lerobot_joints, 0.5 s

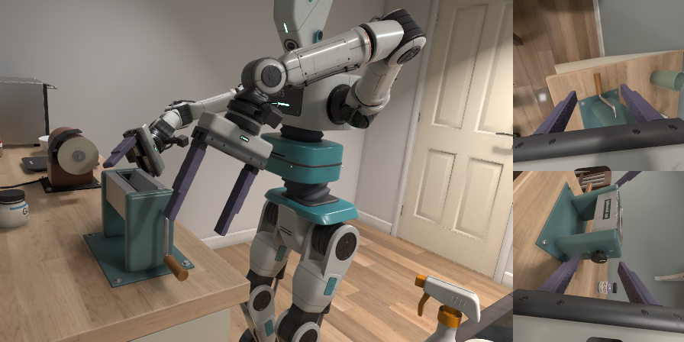R joints 70 19 -82 81 -147 20 -32, 662 109 1017, 64 71 -29, 41 0 91, 84. L joints -45 138 24 80 -57 45 -75, 620 402 1030, 42 0 -91, 91 0 42, 92. Torso joints 380. Camera 892 921 1266, -58 -78 -25, -81 58 8
{"right_j1.pos": 70.4, "right_j2.pos": 19.4, "right_j3.pos": -81.8, "right_j4.pos": 81.2, "right_j5.pos": -146.8, "right_j6.pos": 20.1, "right_j7.pos": -31.9, "right_grip.pos": 65, "left_j1.pos": -44.9, "left_j2.pos": 137.6, "left_j3.pos": 24.2, "left_j4.pos": 80.3, "left_j5.pos": -57.4, "left_j6.pos": 44.9, "left_j7.pos": -75.0, "left_grip.pos": 72, "t1.pos": 380.3}

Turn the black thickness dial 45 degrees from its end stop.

{"right_j1.pos": 70.1, "right_j2.pos": 15.8, "right_j3.pos": -81.5, "right_j4.pos": 76.8, "right_j5.pos": -147.1, "right_j6.pos": 19.7, "right_j7.pos": -32.3, "right_grip.pos": 18, "left_j1.pos": -44.8, "left_j2.pos": 137.6, "left_j3.pos": 24.2, "left_j4.pos": 80.3, "left_j5.pos": -57.4, "left_j6.pos": 45.0, "left_j7.pos": -75.2, "left_grip.pos": 72, "t1.pos": 380.3}
